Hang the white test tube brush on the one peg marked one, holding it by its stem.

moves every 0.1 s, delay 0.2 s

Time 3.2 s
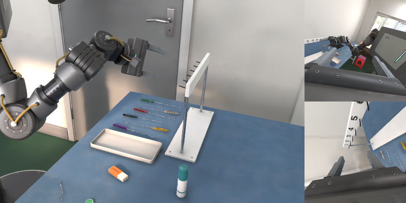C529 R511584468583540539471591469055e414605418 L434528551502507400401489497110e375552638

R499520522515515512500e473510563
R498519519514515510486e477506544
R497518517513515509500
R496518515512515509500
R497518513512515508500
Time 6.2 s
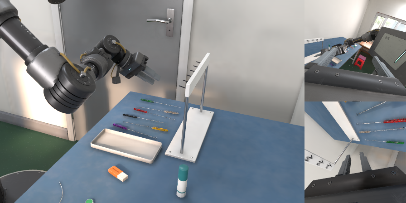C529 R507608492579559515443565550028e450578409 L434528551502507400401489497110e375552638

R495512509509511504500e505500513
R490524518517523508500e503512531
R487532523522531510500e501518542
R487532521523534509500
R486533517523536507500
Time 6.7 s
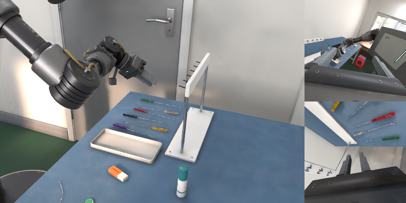C529 R503616497576564506454548575025e452578417 L434528551502507400401489497110e375552638

R486532512522536505500
R488529508520535504500
R490527504518532503500
R492523502514528502500
R495518500511522500500
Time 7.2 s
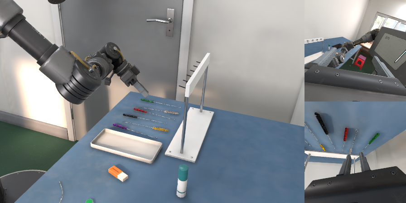C529 R498630503568573489500515599025e449584432 L434528551502507400401489497110e375552638

R497512499507515500500
R498507498504510500500
R499503499502505500500
hold
hold
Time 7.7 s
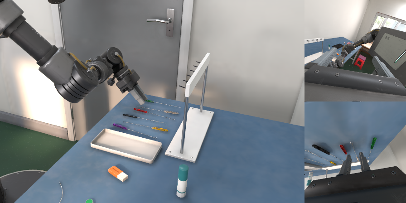C529 R496637502562576480530500595025e446588441 L434528551502507400401489497110e375552638

R500500499500500500489
R501502498
R503503498500501500500
R503504498
R503503499500501500500
R503504498500501500500
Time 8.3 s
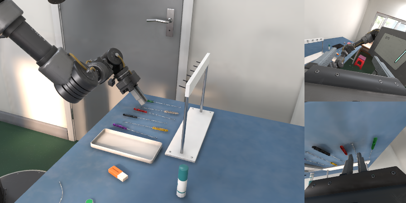C529 R496638502562576480531500595014e445588441 L434528551502507400401489497110e375552638

R503504498500502500500
R503504498
R503504498500501500500
R503504498500501500500
R502504498500502500500
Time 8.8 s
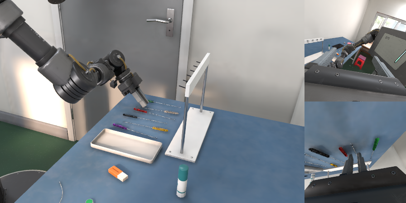C529 R498640501561576478533500594014e444589442 L434528551502507400401489497110e375552638

R502504499
R502505499
R501504499
R500503500
R500502500
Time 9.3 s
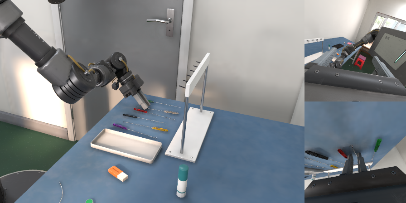C529 R499642500561576477535500594014e443590442 L434528551502507400401489497110e375552638

R500500500
hold
hold
hold
hold
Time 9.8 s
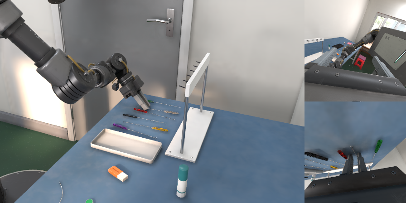C529 R499643500561576477535500594014e443590442 L434528551502507400401489497110e375552638

hold
R500500500500500500486
hold
hold
hold
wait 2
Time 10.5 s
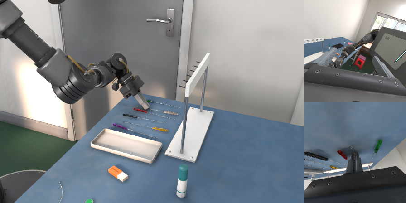C529 R499643501561576477535500594001e443590443 L434528551502507400401489497110e375552638

R500494500499499500500
R500487500497496501500
R503479499492489502500
R505474498486481505500
R508470498480474506500
R509471498476470508500
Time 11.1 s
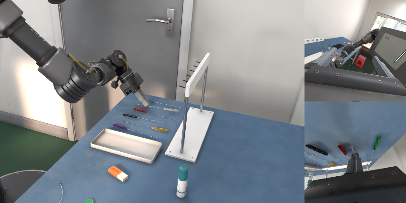C529 R499638501562575477529505596001e445588441 L434528551502507400401489497110e375552638

R512473497473468508500
R513474498473468508500
R514476497473468507500
R515477496473468507500
R516479496472468507500
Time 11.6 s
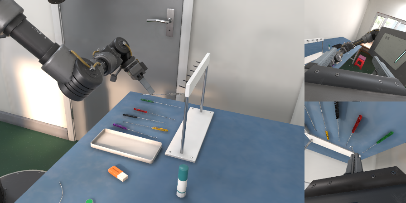C529 R504624500565573479478545587001e450584436 L434528551502507400401489497110e375552638

R516480497472469507500
R517480496471469507500
R518481496471469507500
R518482496471469507500
R519483496471470507500
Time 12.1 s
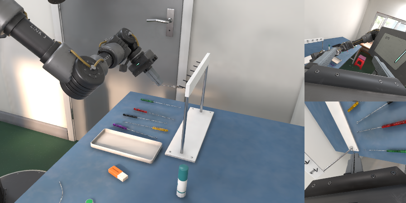C529 R512613498568570480437571532001e452582435 L434528551502507400401489497110e375552638

R519483495471470507500
R519485495471470506500
R519487495470470506500
R520488494470470506500
R519489494471472506500
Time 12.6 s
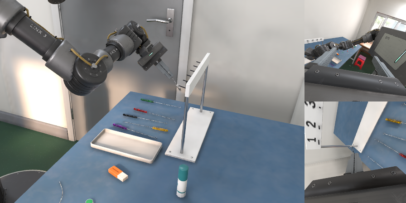C529 R523604496572567483434558453001e455578436 L434528551502507400401489497110e375552638

R518490495473474505500
R516492496477478504500
R514494496480481504500
R512496495484485503500
R510497495487488502500
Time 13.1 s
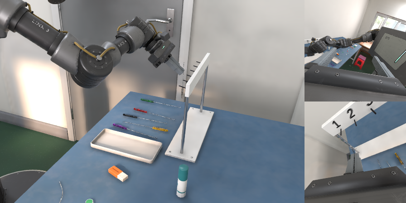C529 R532600494575565484463521409001e460572436 L434528551502507400401489497110e375552638

R509497496490491501500
R507498497493494501500
R506498498496496501500
R505500498498498501500
hold
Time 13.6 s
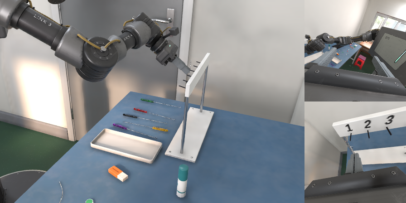C529 R537598492576563485478503402001e463567435 L434528551502507400401489497110e375552638

R502500499500500500500
hold
R500499500
hold
hold
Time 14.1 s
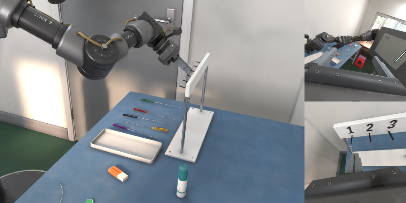C529 R538598492576564485480501402001e464566435 L434528551502507400401489497110e375552638

hold
R502500500
R504501500
R506501499
R505501498
R504501498
R503501498
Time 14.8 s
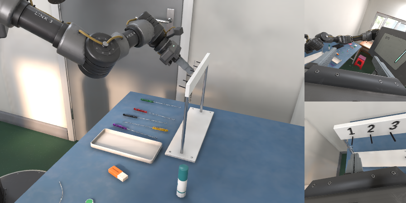C529 R540599492576564485480501402001e464565435 L434528551502507400401489497110e375552638

R504500498
R504500498
R505500498
R506501498
R507501497
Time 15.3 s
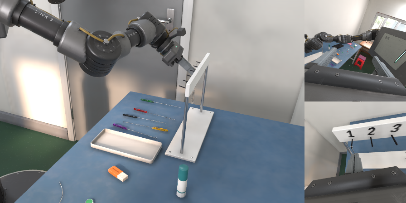C529 R542599491576564485480501402001e465563435 L434528551502507400401489497110e375552638

R507502497
R506502497
R505501498
hold
hold
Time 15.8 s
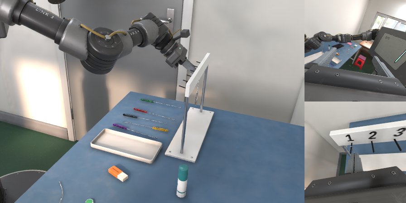C529 R546600490576564485480501402001e467561434 L434528551502507400401489497110e375552638

hold
R500501499500500500515
hold
R500500500
hold
R498499501500499500500
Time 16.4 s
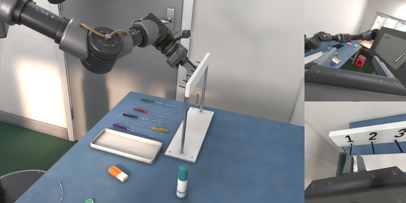C529 R546600490576564485480501402016e467561434 L434528551502507400401489497110e375552638

R495500502500498500500
R489500505500495500509
R483499510500492501500
R478497515500489501538
R474495519500486501500
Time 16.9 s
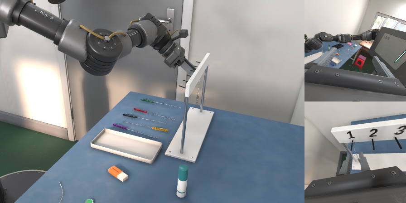C529 R543600491576564489485501401025e466562433 L434528551502507400401489497110e375552638

R474492522500485500540
R475490524500485500540
R479489525500486500540
R482489524500487500528
R487490519500490499500
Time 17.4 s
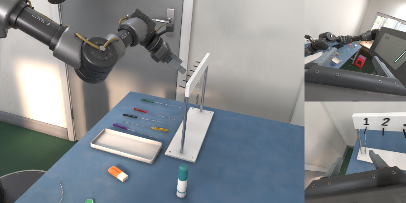C529 R529596502576564509511500401096e463567430 L434528551502507400401489497110e375552638

R492492513500493499500e498503504
R496495507
hold
hold
hold
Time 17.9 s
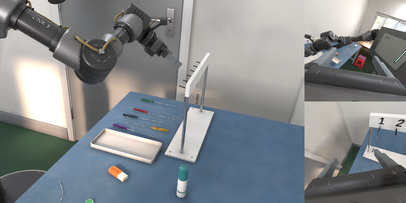C529 R525593508575564517522500402110e462569432 L434528551502507400401489497110e375552638

hold
hold
hold
hold
R500500500
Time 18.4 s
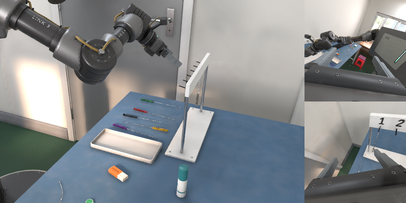C529 R525593508575564517522500402110e462569432 L434528551502507400401489497110e375552638

hold
hold
hold
hold
hold
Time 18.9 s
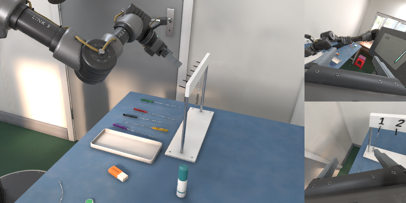C529 R525593508575564517522500402110e462568432 L434528551502507400401489497110e375552638

done
